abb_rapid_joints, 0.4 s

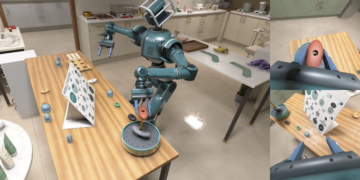R joints 98 64 -84 131 -97 59 27, 432 -132 272, 48 48 -74, 71 -71 1, 74. L joints 87 68 -82 89 -133 91 82, 528 550 226, 28 60 -75, 90 -43 -1, 53. Torso joints 404. Base. Camera 968 1108 820, -47 -69 -55, -84 54 5
T_ROB_R: MoveAbsJ [97.6,64.0,-83.8,131.1,-97.0,58.7,26.7], vmax, fine, tool0;
T_ROB_R: g_MoveTo 74.2;
T_ROB_L: MoveAbsJ [86.7,68.4,-81.6,88.9,-132.8,90.8,82.2], vmax, fine, tool0;
T_ROB_L: g_MoveTo 53.1;
Set_torso [404.0];
Set_base [0.0,0.0,0.0];

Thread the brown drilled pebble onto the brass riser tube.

T_ROB_L: MoveAbsJ [83.8,67.9,-82.5,88.8,-134.3,88.8,85.1], vmax, fine, tool0;
T_ROB_L: g_MoveTo 43.1;
Set_base [0.1,-0.3,0.0];
